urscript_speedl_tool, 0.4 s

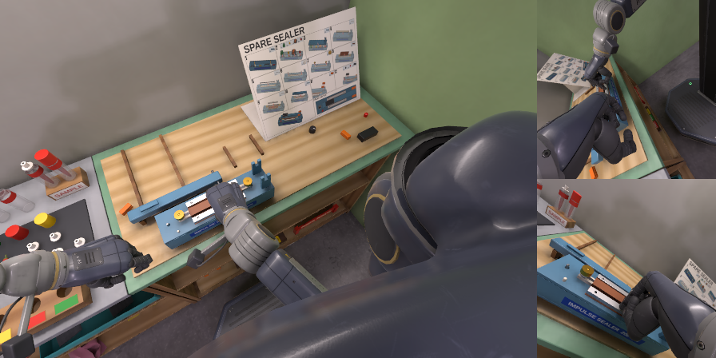R -125 588 261, -17 94 30, -46 -34 82, 0, tips 21 44 80, 18 46 124, 6 44 75, -10 40 66, -22 38 59. L -284 547 88, 0 100 0, -86 0 -50, 8, tips 17 -30 106, 18 -63 107, 7 -43 74, -10 -40 66, -21 -39 59. Base. Head -30 60. Camera 683, 0 87 50, 100 0 0

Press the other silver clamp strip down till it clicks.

speedl(in_tool([0.002, -0.028, 0.042, 0.00, 0.00, 0.00]), a=5) # right
rq_move(255) # right
set_thumb([0.000, 0.000, 0.000]) # right
set_index([0.000, 0.000, 0.000]) # right
set_middle([0.000, 0.000, 0.000]) # right
set_ring([0.000, 0.000, 0.000]) # right
set_little([0.000, 0.000, 0.000]) # right
speedl(in_tool([0.002, 0.000, -0.001, 0.00, 0.00, 0.00]), a=5) # left
rq_move(233) # left
set_thumb([0.000, 0.000, 0.000]) # left
set_index([0.000, 0.000, 0.000]) # left
set_middle([0.000, 0.000, 0.000]) # left
set_ring([0.000, 0.000, 0.000]) # left
set_little([0.000, 0.000, 0.000]) # left
set_base([0.000, 0.000, 0.000])
set_head([0.00, 0.00])
